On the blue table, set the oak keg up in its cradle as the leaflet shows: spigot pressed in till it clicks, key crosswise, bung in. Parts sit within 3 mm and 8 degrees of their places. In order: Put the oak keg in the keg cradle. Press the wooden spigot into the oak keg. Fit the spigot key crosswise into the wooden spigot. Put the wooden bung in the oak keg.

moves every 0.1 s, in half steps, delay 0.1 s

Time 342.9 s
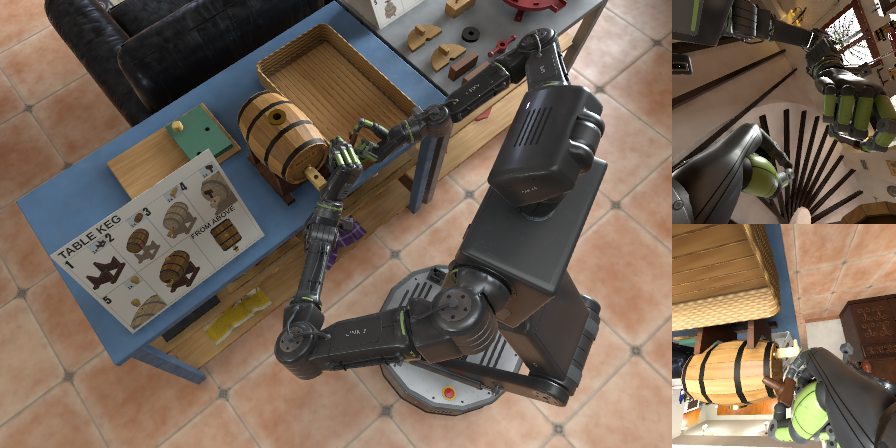C566 R492769424406473522465571439022t517521607i517572608m506545564r490542557l478541552e609749463 L486751410473480594417555488000t515460623i518449625m506456568r490459561l479460555e470749291

R472492458459530506500 L468492508502500510500
R471496456456530505500 L466494512501498513500
R472498458456528505500 L466496512501498513500
R472496460456530505500 L466496512503498512500
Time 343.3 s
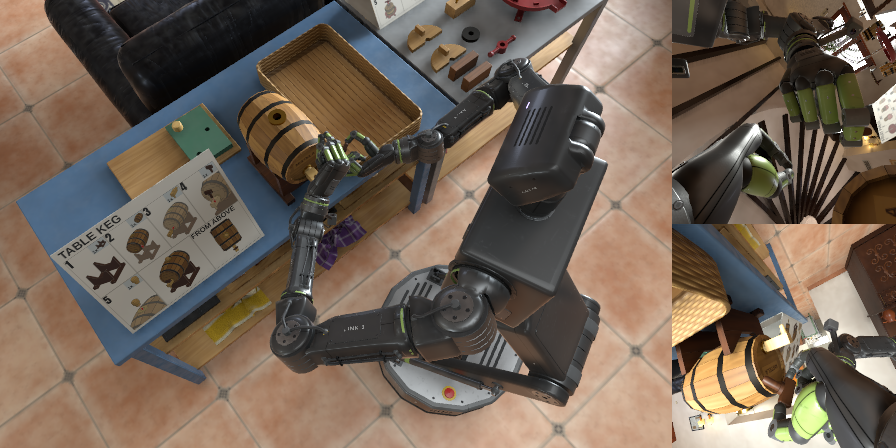C566 R486769416415482550448547428022t517521607i517572608m506545564r490542557l478541552e597767453 L479749413474476594413548488000t515460623i518449625m506456568r490459561l479460555e468745294

R472496460458530504500 L466494512503498512500
R470496459458528504500 L466494512501498513500
R469496462458528504500 L466494512501498511500
R470498468460526505500 L468494513502500510500
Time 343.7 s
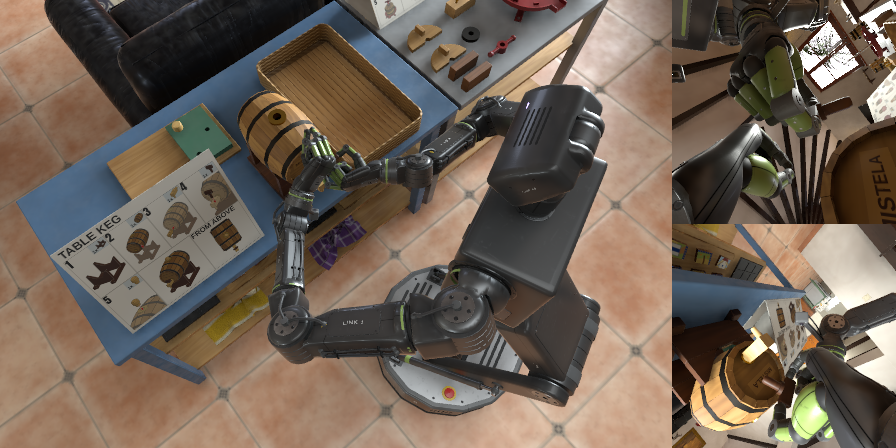C566 R479769408429499570431521430022t517521607i517572608m506545564r490542557l478541552e584781436 L471749416476472593409540488000t515460623i518449625m506456568r490459561l479460555e467743299

R469500481465524505500 L474496510502500510500
R469504504477516502500 L484496508501498506500
R468508521489506501500 L493496503
R475508527496502502500
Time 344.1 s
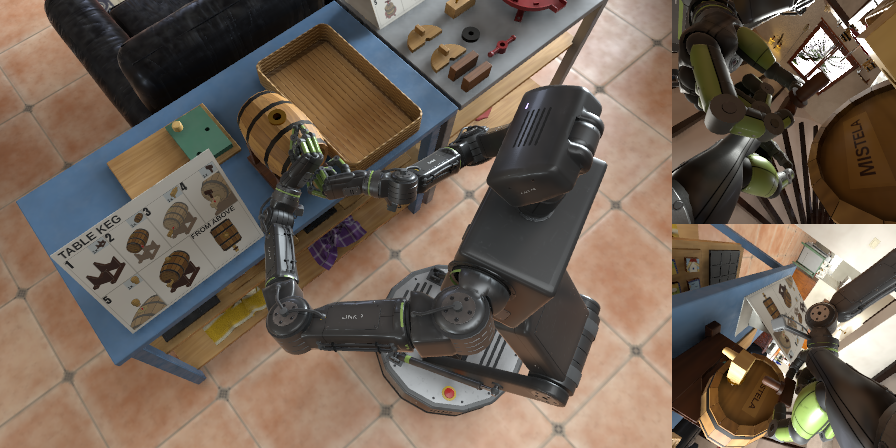C566 R472771406440515579421505439022t517521607i517572608m506545564r490542557l478541552e577785426 L465748418477470592407535488000t515460623i518449625m506456568r490459561l479460555e467742302

R484504523 L503498501
R493500512 L502500499501500502500
L504500498
L504500498500500500500
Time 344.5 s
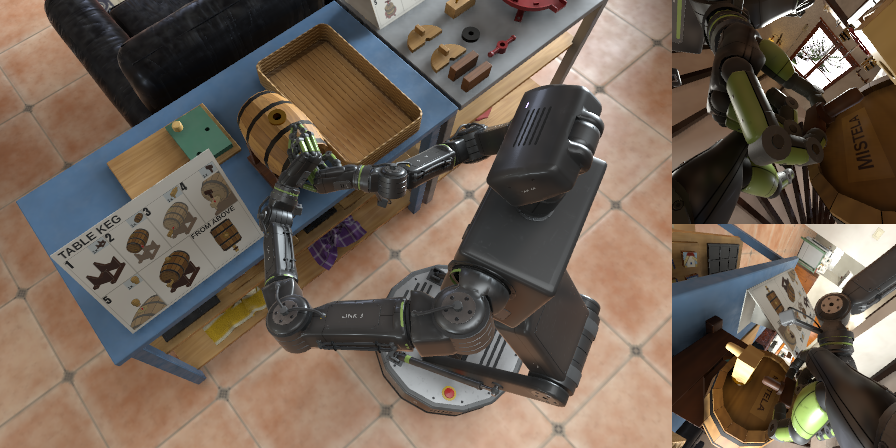C566 R469772410440515579421504439022t517521607i517572608m506545564r490542557l479541552e577784427 L465748418477469592407534488000t515460623i518449625m506456568r490459561l479460555e467742302

R503496501
hold
R502500499497500499500 L504498498
R501502497496500497500 L504496498e497492504
R503506496494498496500 L502492499e497492504
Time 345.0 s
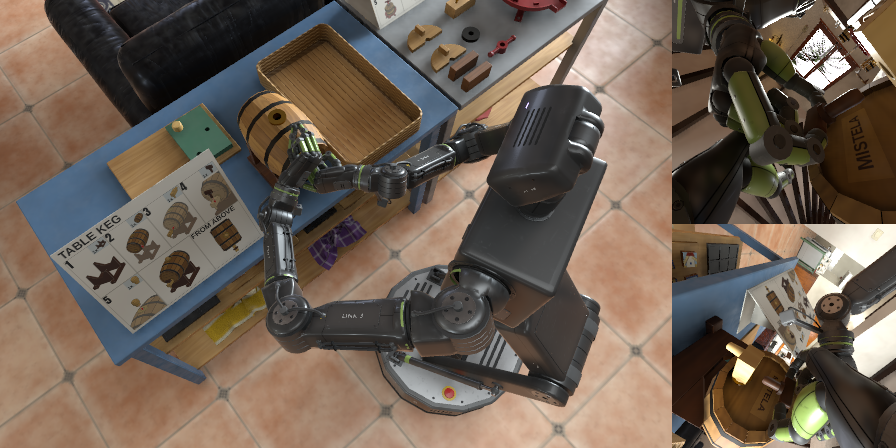C566 R469773410440516578421504439022t517521607i517572608m506545564r490542557l479541552e577785427 L465748418477470593407535488000t515460623i518449625m506456568r490459561l479460555e467741302

R505510496494498496500e501498506 L502488499
R505510496495500498500e500498504 L502490499
R503506496 L502492499
R503502496497500499500
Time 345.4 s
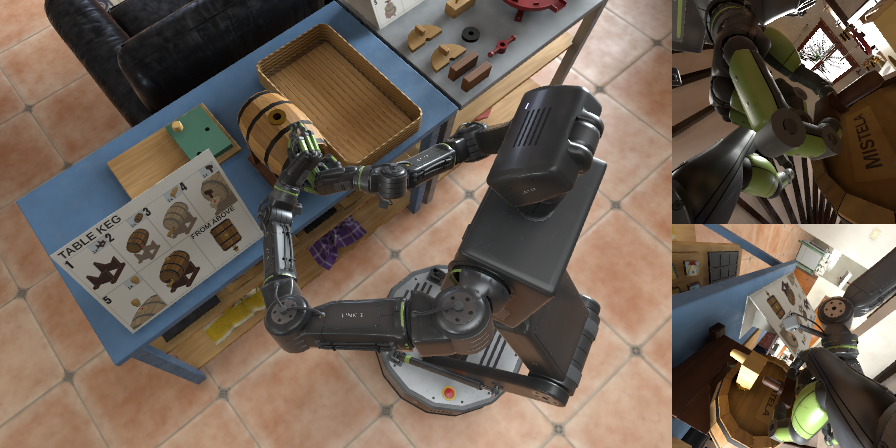C566 R469775409440520577421503438022t517521607i517572608m506545564r490542557l478541552e577784428 L465746418477470592407535488000t515460623i518449625m506456568r490459561l479460555e467740302

hold
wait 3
R503498501
R504498503 L504496500
hold
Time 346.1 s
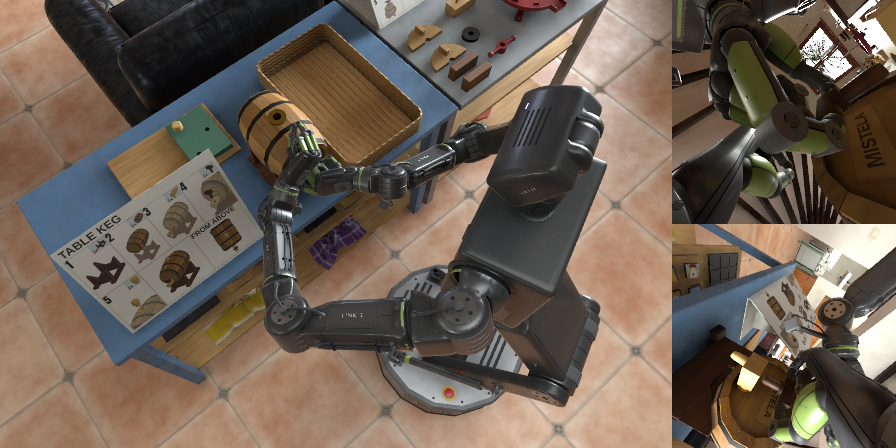C566 R470775409440521577422503438022t517521607i517572608m506545564r490542557l478541552e577784428 L465746418477469592407535488000t515460623i518449625m506456568r490459561l479460555e467740302

L503498501
hold
hold
R502500499501498502500
hold
